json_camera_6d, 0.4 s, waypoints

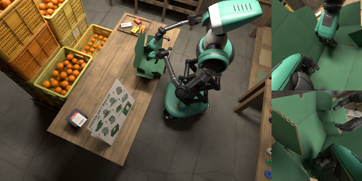R 132 -396 1732, -46 23 86, -28 88 -39, 0, tips 17 40 124, 25 53 126, 4 52 124, -13 51 121, -27 51 110. L 156 -268 1596, -3 50 87, 65 67 -35, 47, tips 15 -17 124, 21 -78 125, 4 -79 125, -13 -79 122, -27 -81 109. Base. Camera 1409, 1 -46 -89
{"right": {"position": [0.132, -0.396, 1.732], "rotation": [0.844, 0.416, 0.338, -0.279, 0.880, -0.385], "gripper": 0.000, "thumb": [0.017, 0.040, 0.124], "index": [0.025, 0.053, 0.126], "middle": [0.004, 0.052, 0.124], "ring": [-0.013, 0.051, 0.121], "little": [-0.027, 0.051, 0.110]}, "left": {"position": [0.156, -0.268, 1.596], "rotation": [0.755, -0.556, 0.347, 0.654, 0.668, -0.355], "gripper": 0.047, "thumb": [0.015, -0.017, 0.124], "index": [0.021, -0.078, 0.125], "middle": [0.004, -0.079, 0.125], "ring": [-0.013, -0.079, 0.122], "little": [-0.027, -0.081, 0.109]}, "base": [0.000, 0.000, 0.000]}

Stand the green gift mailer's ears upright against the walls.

{"right": {"position": [0.132, -0.395, 1.739], "rotation": [0.850, 0.413, 0.326, -0.281, 0.880, -0.382], "gripper": 0.000, "thumb": [0.020, 0.065, 0.112], "index": [0.019, 0.039, 0.120], "middle": [0.005, 0.048, 0.122], "ring": [-0.012, 0.047, 0.120], "little": [-0.028, 0.051, 0.110]}, "left": {"position": [0.156, -0.233, 1.543], "rotation": [0.916, -0.306, 0.260, 0.396, 0.799, -0.453], "gripper": 0.039, "thumb": [0.015, -0.024, 0.123], "index": [0.021, -0.074, 0.124], "middle": [0.004, -0.078, 0.125], "ring": [-0.013, -0.077, 0.122], "little": [-0.027, -0.079, 0.109]}, "base": [0.000, 0.000, 0.000]}
